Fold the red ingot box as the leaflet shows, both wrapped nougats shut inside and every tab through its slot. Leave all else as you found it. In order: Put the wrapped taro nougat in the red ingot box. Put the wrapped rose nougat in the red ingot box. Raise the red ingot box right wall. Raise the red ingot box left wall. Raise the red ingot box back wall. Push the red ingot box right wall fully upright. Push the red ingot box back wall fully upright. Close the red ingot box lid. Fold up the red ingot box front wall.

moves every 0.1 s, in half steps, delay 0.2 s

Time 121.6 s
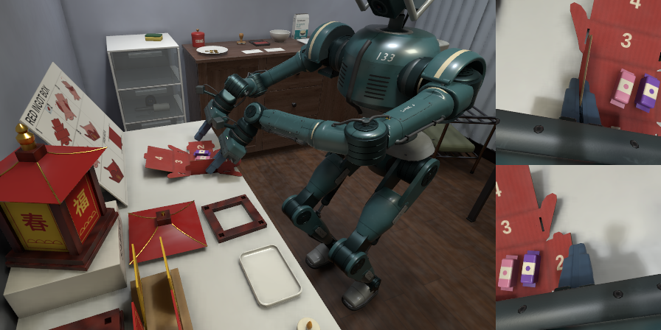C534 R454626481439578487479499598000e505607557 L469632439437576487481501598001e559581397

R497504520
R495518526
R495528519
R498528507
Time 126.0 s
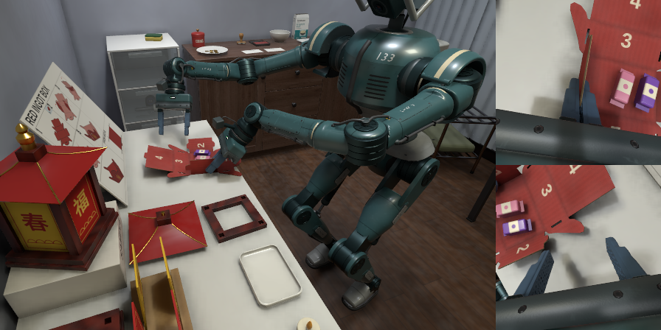C534 R435622480499585448400499500072e495592552 L469632440436576488481500598001e559581397

R501506504502486499500
R500504500
hold
R500502500500500500500
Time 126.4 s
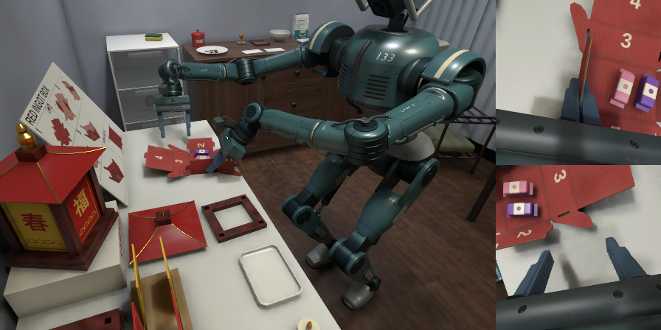C534 R436624481509586450401500483072e494590548 L469632440436576488481500598001e559581397

hold
R500504500
R504518490
R508532477
R509528464
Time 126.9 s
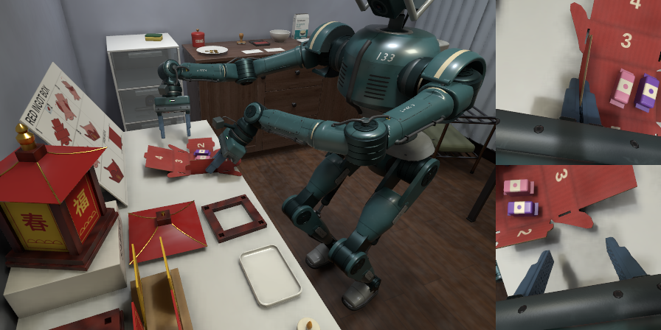C534 R437625481509586450402500482072e494591548 L469632440436576488481500598001e559581397

R509514458
R511506461
R511502474
R512500487
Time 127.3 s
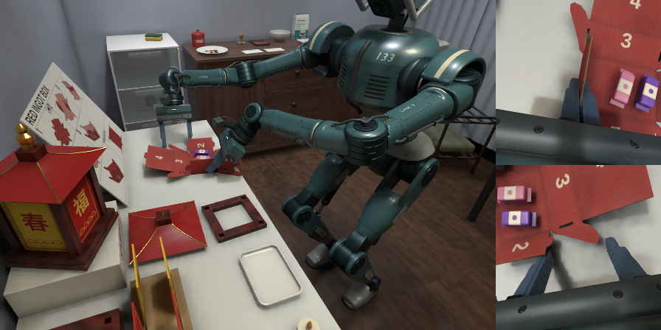C534 R439630473509586450402500482072e494593543 L469632440436576488481500598001e559581397

R514504492
R513500495500498504500
R510494494499500509500
R509484496497500510500
